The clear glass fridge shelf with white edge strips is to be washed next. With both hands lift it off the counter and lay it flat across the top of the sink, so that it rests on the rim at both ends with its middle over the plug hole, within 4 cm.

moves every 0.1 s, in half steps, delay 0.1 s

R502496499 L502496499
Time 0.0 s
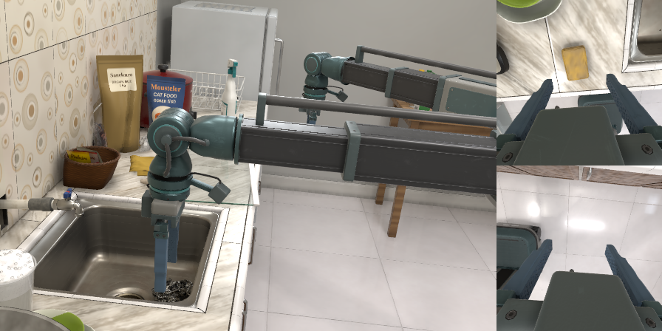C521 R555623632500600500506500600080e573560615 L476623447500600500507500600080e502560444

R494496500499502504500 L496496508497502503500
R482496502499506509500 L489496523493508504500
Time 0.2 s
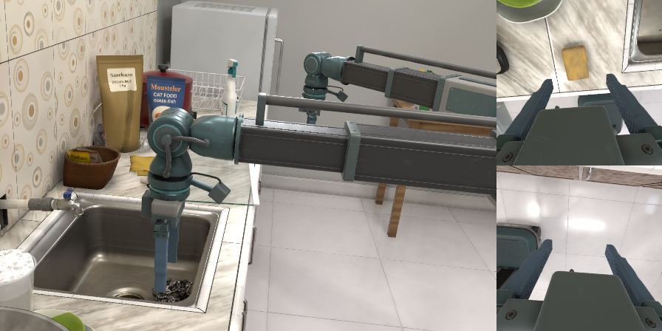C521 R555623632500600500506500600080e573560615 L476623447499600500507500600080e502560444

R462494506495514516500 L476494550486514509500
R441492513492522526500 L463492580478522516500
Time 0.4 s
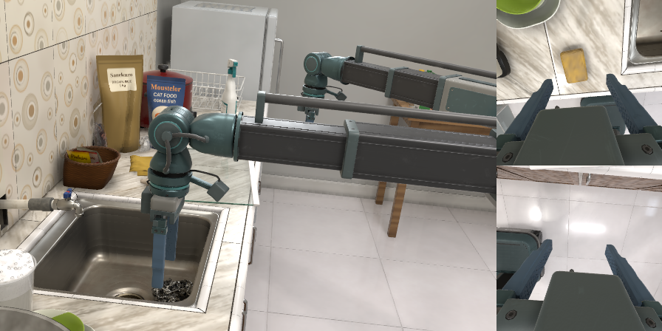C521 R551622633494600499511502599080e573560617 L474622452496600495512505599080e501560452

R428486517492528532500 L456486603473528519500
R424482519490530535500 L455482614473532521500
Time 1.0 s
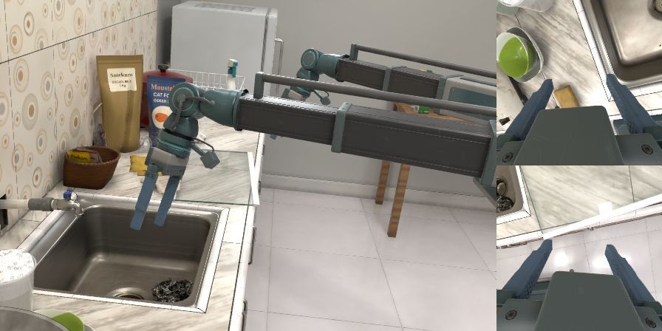C521 R530618638462592494535521591080e571560624 L462618485471592475536535586080e502560488

R442464523486528528500 L482466624480530521500
R447462524484526528500 L488464624482530523500
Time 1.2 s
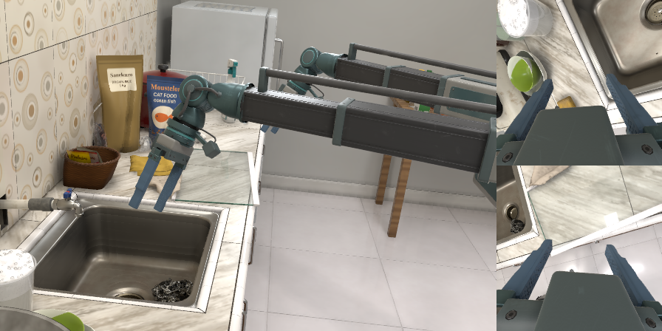C521 R523615641452587493542530586080e571560627 L459615498462588471542545579080e505560501

R451460524483526526500 L494462624484530522500
R454458526483526526500 L499460625483528520500
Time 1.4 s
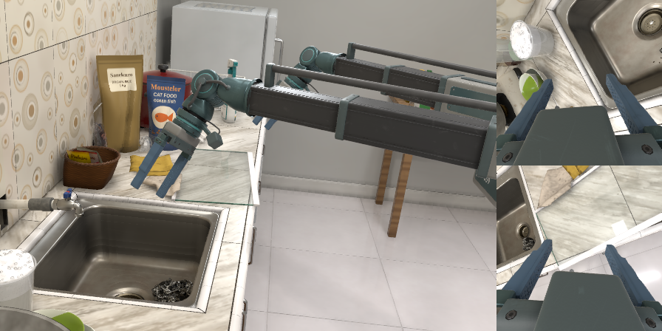C521 R516611644441580493547541578080e570560631 L458611514449581470547555569080e511560520

R458458526483524525500 L503460623483528520500
R463458527483522525500 L507460624485528520500
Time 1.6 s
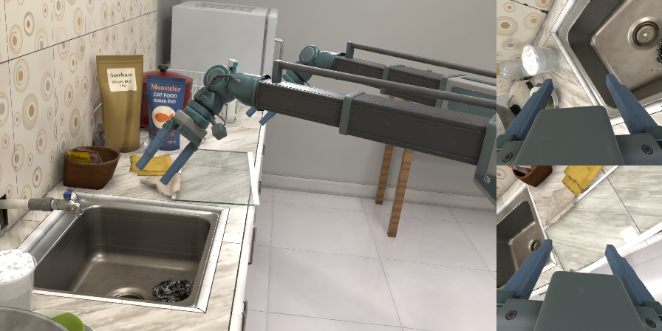C521 R513608647435576494550548572080e570560632 L458608524443577470549561562080e513560525

R465458528483522525500 L513460624486528521500
R468456530483524525500 L518458625486526521500
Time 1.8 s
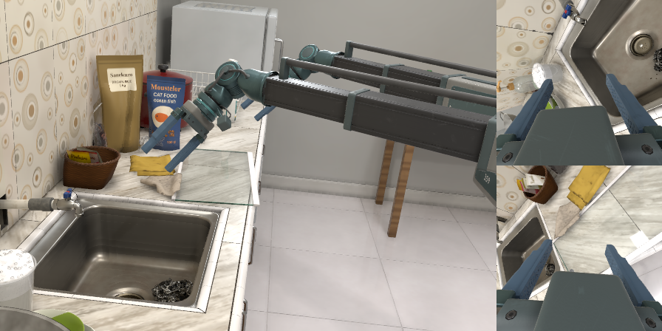C521 R509604650429570494551557565080e570559634 L458604538435571472551567554080e518559536

R470456531482522523500 L524458623487526519500
R472456530483520520500 L529458621487526519500
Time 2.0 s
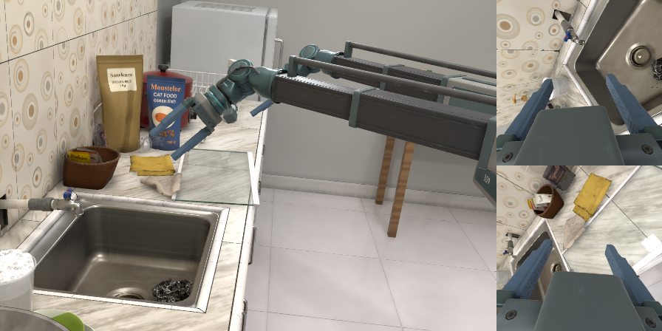C521 R505600653423563496551565556080e570560636 L460600551428564475550574545080e523560547

R475456532483520520500 L533458620489526518500
R476456531482520521500 L538458622489526518500
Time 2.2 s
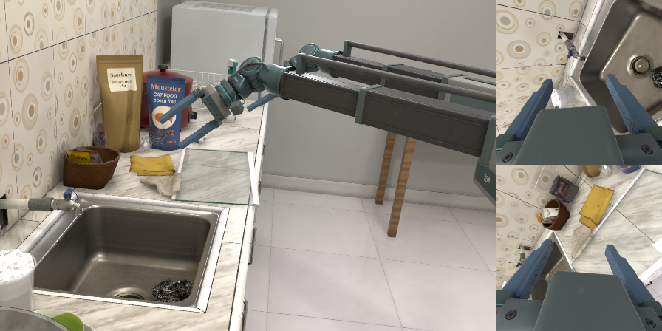C521 R502596656418558498550572549080e570559638 L463597564422558479549579537080e529559556

R482456533482520521500 L544458620489526518500
R483458533482520521500 L547458617489526518500
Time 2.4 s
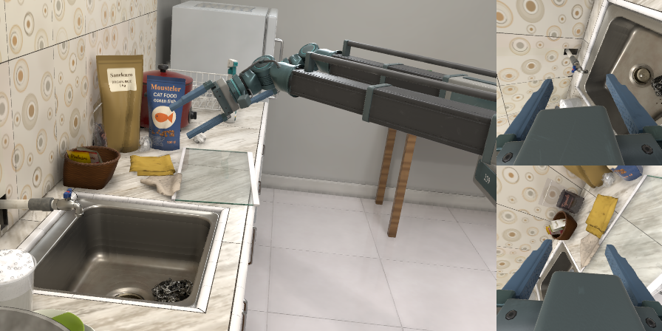C521 R499592660414552500547579540080e570559640 L467593577416552485547583529080e535559565

R485458532481518519500 L553458615489524518500
R486458534481518519500 L556458614491524518500
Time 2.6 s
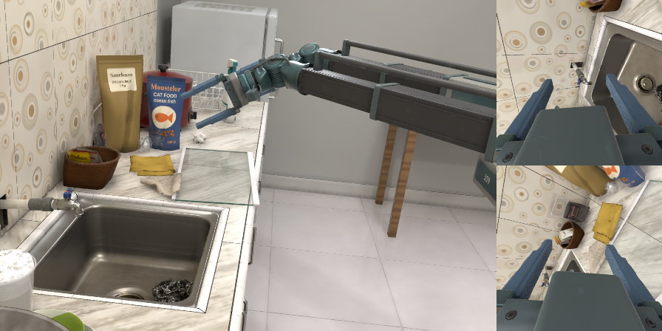C521 R497589664411546503544584531080e570559642 L472589589412546491544587521080e541559573

R488460535481518519500 L560458613491524518500
R490460535481518519500 L564460612491524518500
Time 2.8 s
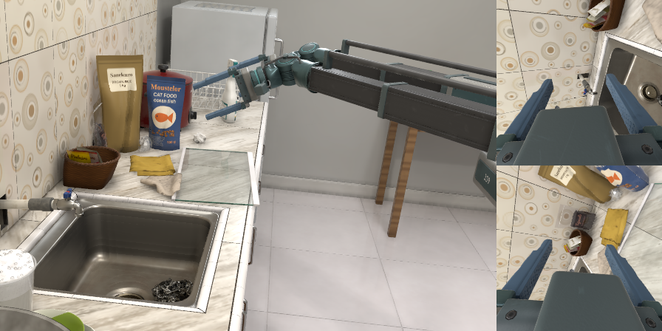C521 R496585667409540506540589522080e569559644 L478585601409540497540591515080e548559581

R492460534483516518500 L567460607493524517500
R496462533483514518500 L569462601493522517500
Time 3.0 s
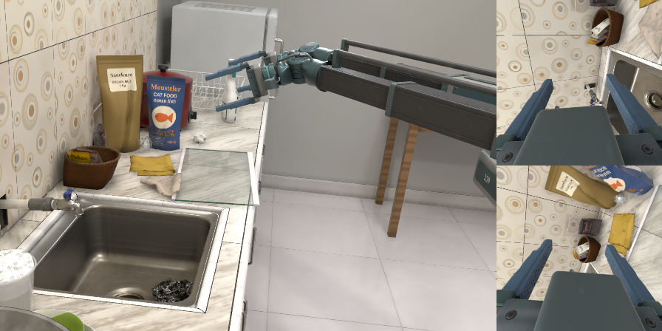C521 R494581672406533510534593511080e569559647 L486581616406533505534594507080e558559591

R498468526486512515500 L558468580494518515500
R499476517490510509500 L542476556497512509500
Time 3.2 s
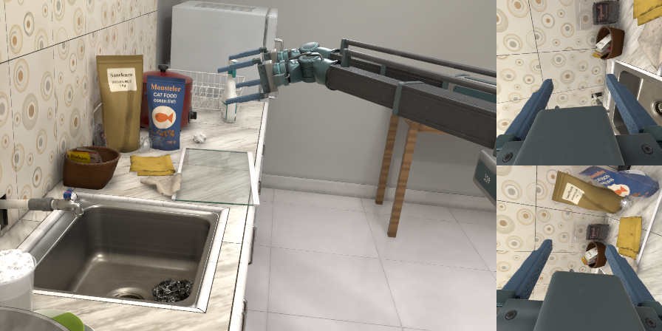C521 R494579675405529511530595505080e569559648 L492579624405530510530595504080e562559594

R498484507496506506500 L521484527497508505500
L511490509
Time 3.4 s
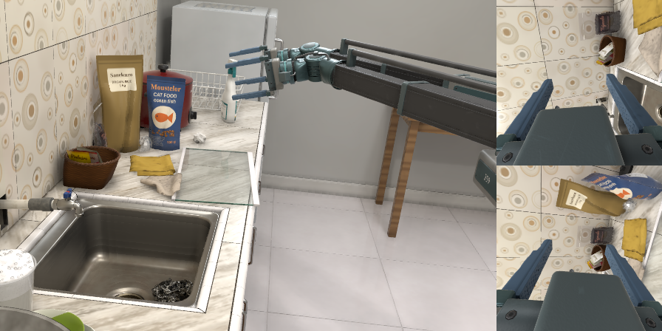C521 R494577677405527514528596502080e569559649 L495577629405527513527596502080e566559598

L504494499
R503494497
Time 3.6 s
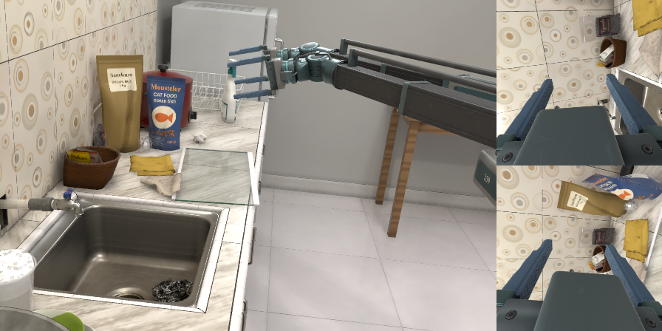C521 R493577677405527514527596501080e569559649 L496577629405527514527596501080e567559598

hold
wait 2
R501500497e499506504 L501500497e499506503
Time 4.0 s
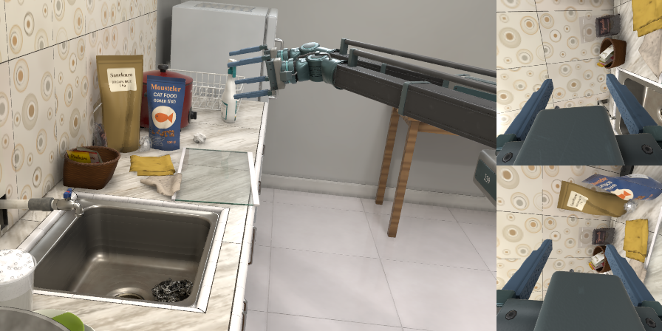C521 R494577677405527514527596501080e569559649 L496577630405527514527596501080e567559598

R501508497e499514504 L501508497e499514503
R501518497e499526504 L501520497e499526503
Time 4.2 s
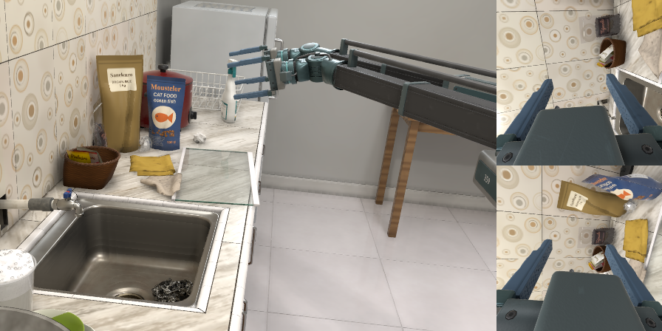C521 R494578677405527514527596501080e569561649 L495578629405527514527596501080e567561598

R501528497e499534504 L501528497e501534502
R502538499e499540504 L503538497e499540503
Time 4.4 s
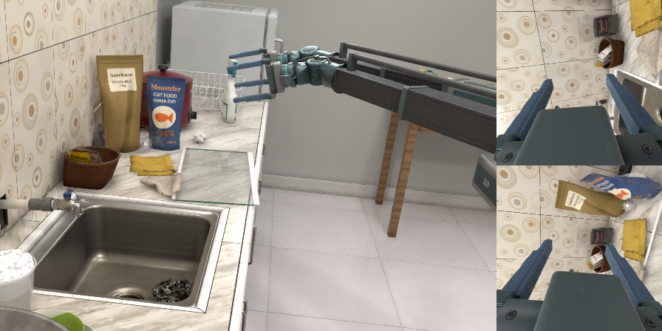C521 R494580677405527514527596501080e569562649 L495580629405527514527596501080e567562598

R502546499e499546504 L503546497e499546503
R503552497e499546504 L501554497e497546503
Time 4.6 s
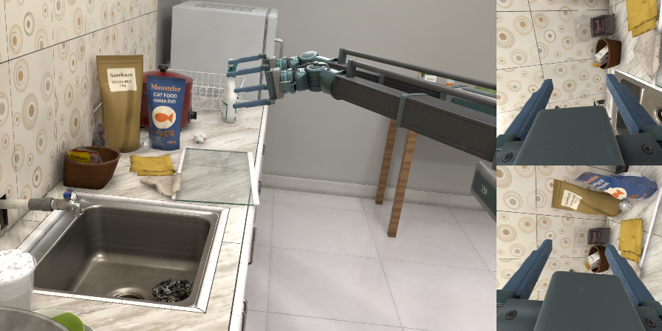C521 R493587677405527514527596501080e569569649 L496586629405527514527596501080e567569598

R503550497e499546503 L502550499e497546505
R501548497e499546503 L501548497e499546504
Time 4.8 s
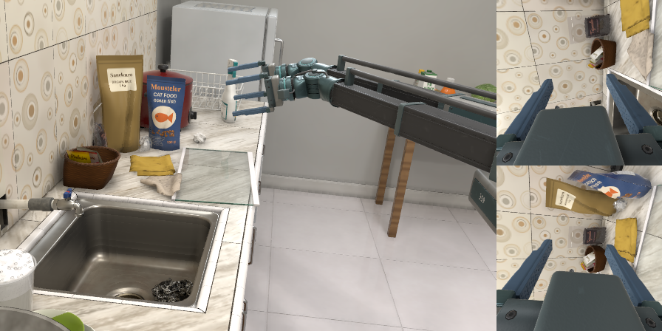C521 R494591677405528514528596501080e569571649 L495591629405528514528596500080e567571598

R501544497e499546504 L503544497501500504500e501546502
R501546497e499546504 L501546497e499546503
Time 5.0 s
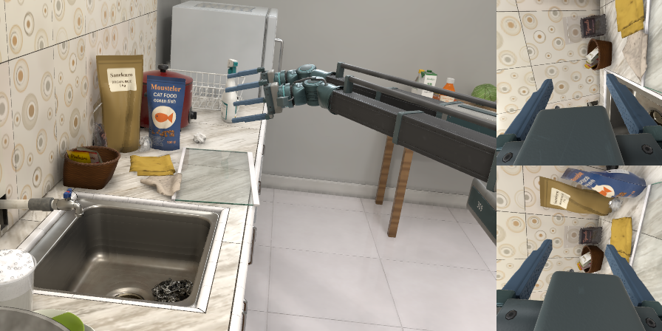C521 R494597677405528514528596501080e569579649 L495597629405528514528596501080e567579598

R503546497e499546504 L502546499e499546504
R501546497e499546504 L502546499e499546504
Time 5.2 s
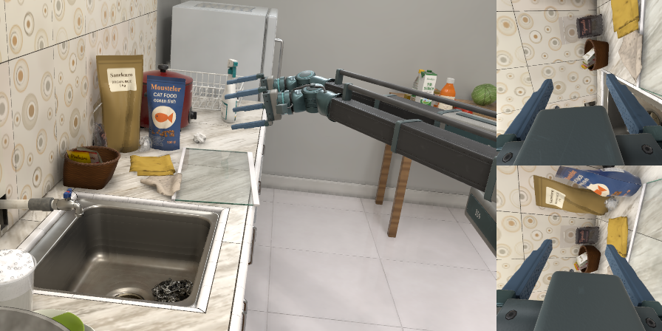C521 R494601677405528514529596501080e569581649 L495601629405528514528596501080e567581598

R501544497e499546504 L503546497e501546502
R502544499e499546504 L503546497e501546502
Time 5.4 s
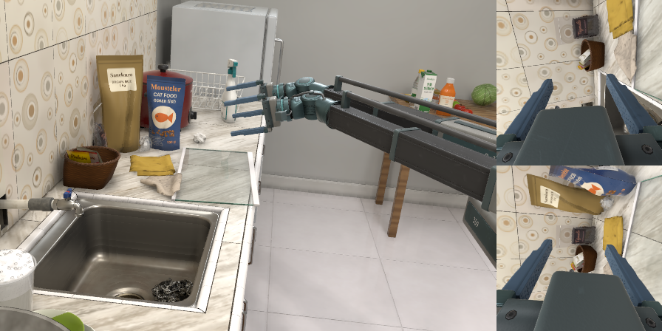C521 R494607677405528514529596501080e569589649 L495607629405528514528596501080e567589598

R504544499e499546504 L501546497e499546503
R501544497e499546504 L501544497e499546504
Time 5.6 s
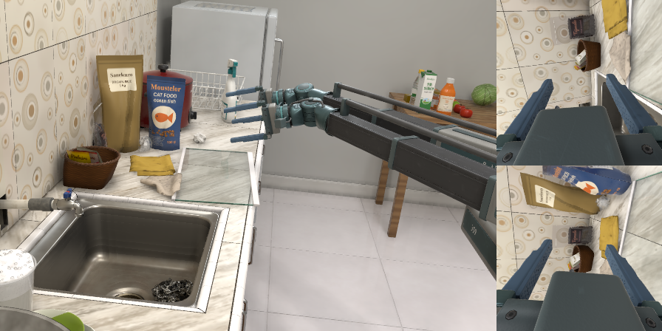C521 R494611677405528514528596501080e569591649 L496611629405528514528596501080e567591598

R501546497e499546503 L501548497e499546503
R501546497e499546504 L501546497e499546503
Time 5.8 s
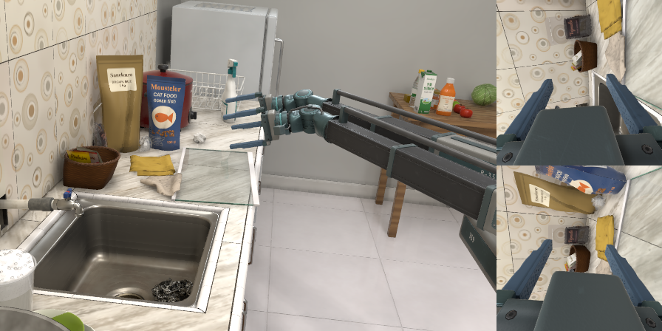C521 R494617677405528514528596501080e569599649 L496617629405528514528596501080e567599598

R501546497e499546504 L502546499e499546504
R501546497e499546504 L502546499e499546504
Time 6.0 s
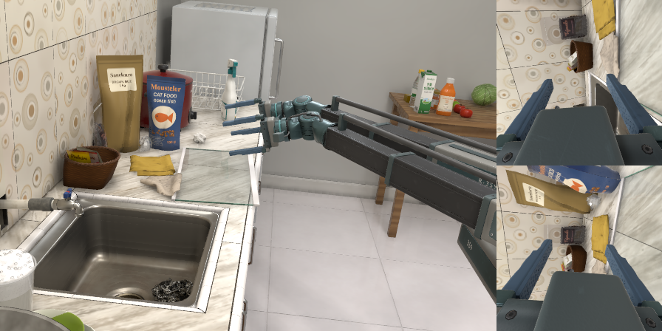C521 R494621677405528514529596501080e569601649 L495621629405528514528596501080e567601598

R501544497e499546504 L501546497e499546503
R502544499e501546504 L501546497e499546503
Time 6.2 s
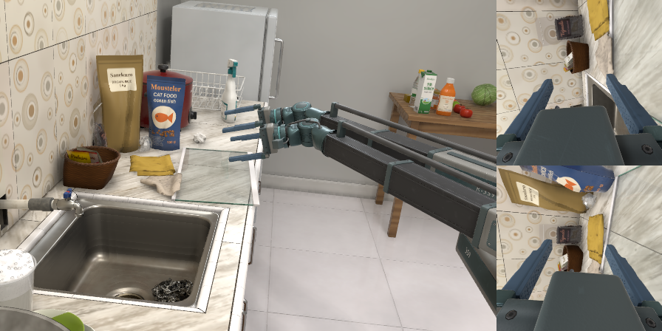C521 R494626677405528514529596501080e569606649 L496626630405528514529596501080e567606598

R502544499e499546504 L501544497e499546503
R501544497e501546504 L502544499e501546504
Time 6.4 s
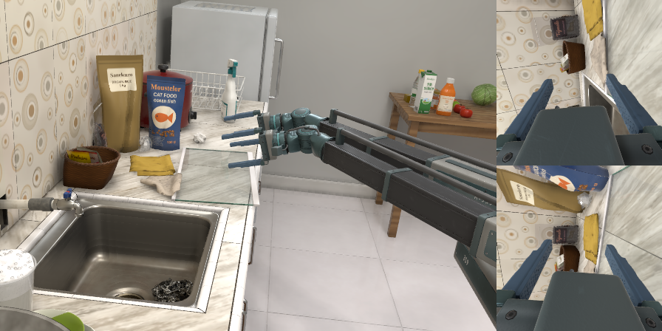C521 R494631677405528514528596501080e569611649 L495631629405528514528596501080e567611598

R503540497e501546502 L502540499e501546502
R503532497e503546503 L503534497e503546501
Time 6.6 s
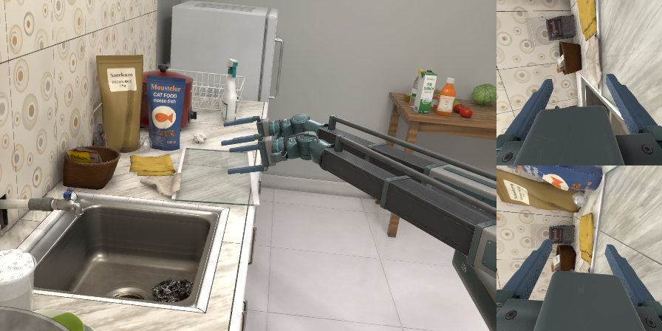C521 R494636677405528514528596501080e569616649 L495636629405528514528596501080e567616598

R502520499e501532504 L503522497e503532501
R501508497e499518504 L501510497e501518502
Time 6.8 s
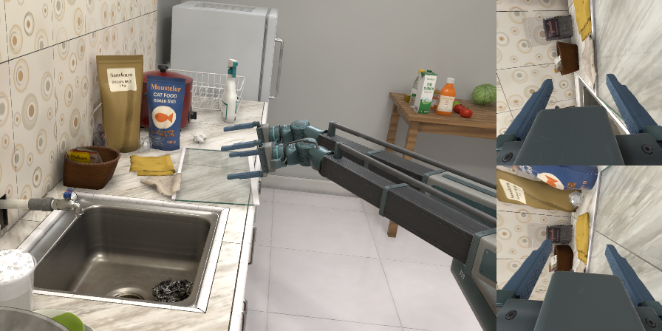C521 R494640677405527514527596501080e569621649 L496640629405527514527596501080e567621598

R501498497
hold
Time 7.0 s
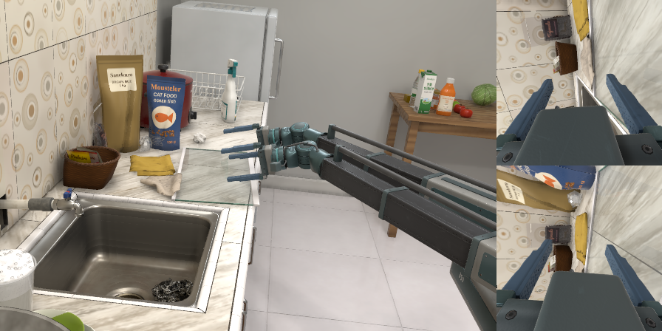C521 R494641677405526514527596501080e569623649 L496641629405527514527596501080e567623598

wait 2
R502502499499500496500 L502504499501500496500
R502512499499500492500 L502512499501500491500
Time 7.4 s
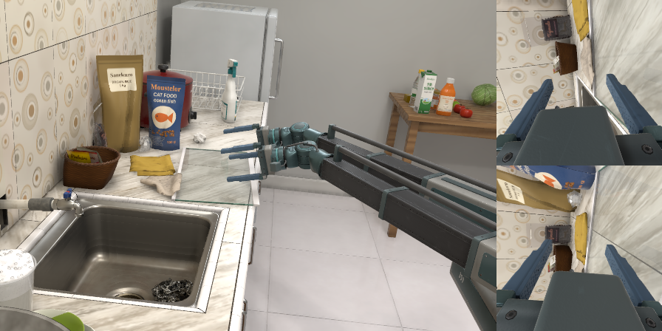C521 R494641677405527514527596501080e569623649 L495641629405527514527596501080e567623598

R504518501501500489500 L504518499501500489500
R508520499502500487500 L508522499500500487500
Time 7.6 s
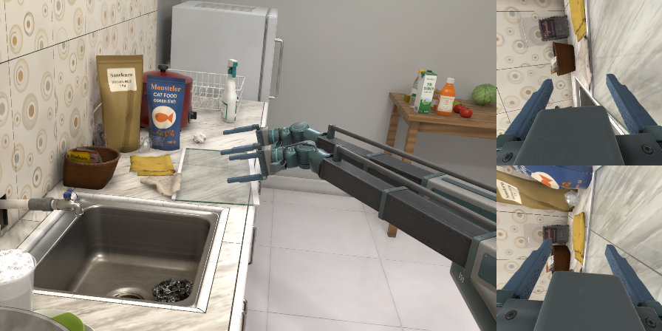C521 R494643677406530514531595501080e569623649 L496643630406530514531595501080e566623598

R512522498502500487500 L512524498500500487500
R512522498500500487500 L512522498502500487500
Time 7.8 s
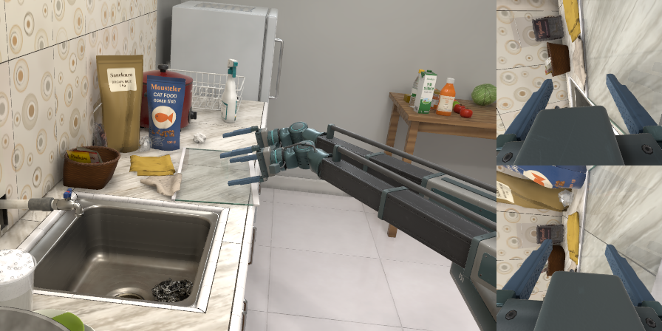C521 R494645677407533514534594501080e569623649 L496645630407533514534594501080e566623598

R510516497499500490500 L510516499501500489500
R510510497499500492500 L508510498499500492500
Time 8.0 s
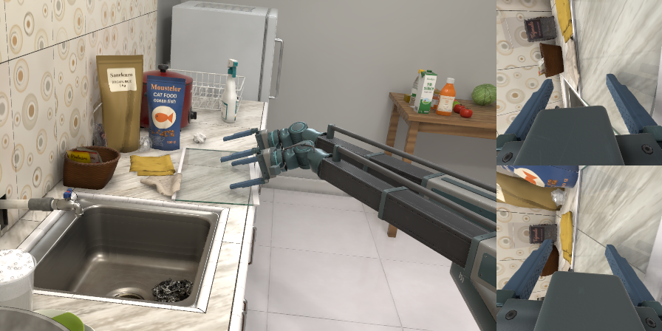C521 R495648677408538514538592502080e569623649 L497648630408538514538592502080e566623598

R513508496 L511508496
R523506493501502496500 L519506494501502496500
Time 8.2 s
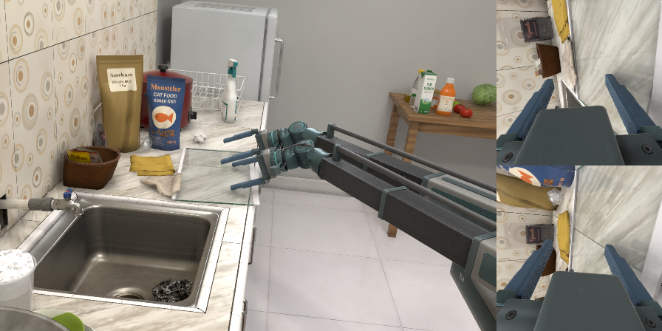C521 R496648677409539514540592501077e568623649 L497648630409539514540592501077e566623598

R538506488501504496500 L530506488501504497500
R550506486499506496500 L539506485501506496500
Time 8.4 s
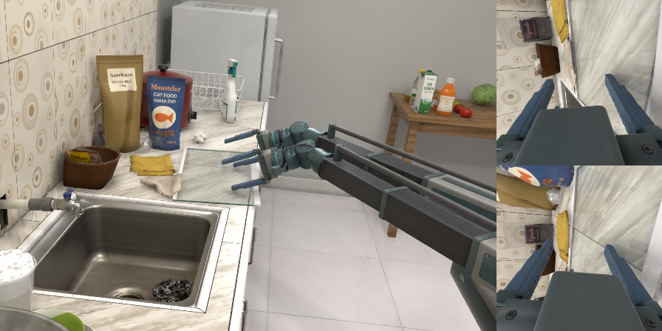C521 R497648677409540515540592501077e570623648 L499648629409540515540592501077e567623598

R558506483499506496500 L545506483499508496500
R560506483501508496500 L546506485499508496500
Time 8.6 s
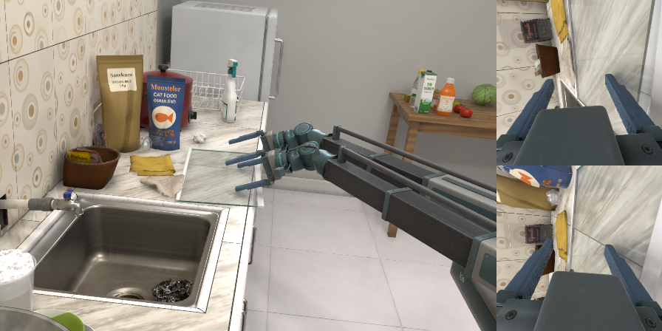C521 R501648675410539517540592500077e574623646 L502648628410539517540592501077e570623595

R560506483501508496500 L546506485499508496500
R553504483499508498500 L543504484499506498500
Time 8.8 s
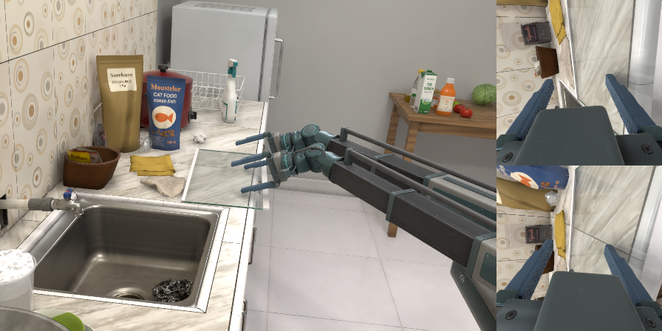C521 R508649674410540519540591499078e579623642 L507649626410540519540591499078e574623592

R544504486 L535504486501506497500
R530504490501502497500 L524504490
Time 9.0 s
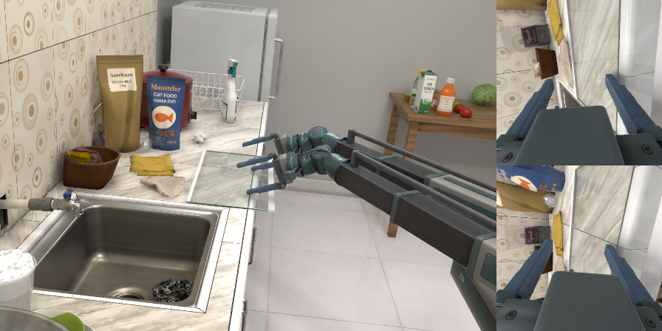C521 R513649672411540522540591498078e584623639 L511649625411540521540591498078e578623589

R515504495501502497500 L513504496
L508504498499500498500
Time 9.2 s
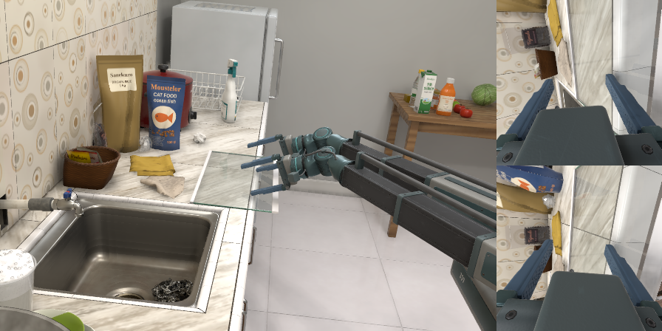C521 R516649671411540523541591498077e586623637 L513649624411540523541591498078e580623587

R504502499499500498500
hold
